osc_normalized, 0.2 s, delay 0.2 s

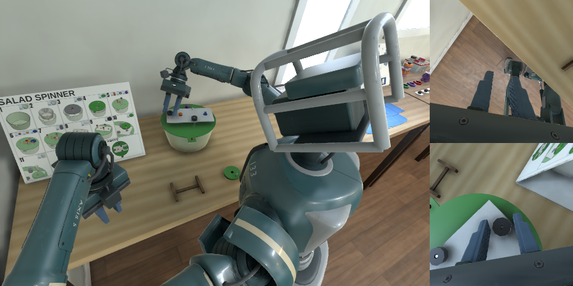R 577 -146 161, -12 57 -82, 98 20 0, 35. L 360 292 201, 0 1 -100, 0 -100 -1, 24. Base. Camera 39 401 695, 36 -64 -68, -83 -56 9

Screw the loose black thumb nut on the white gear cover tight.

[-0.007, 0.000, 0.000, -0.058, -0.124, 0.340, 0.37, 0.000, 0.000, 0.000, 0.000, 0.000, 0.000, 0.56, 0.000, 0.000, 0.000]
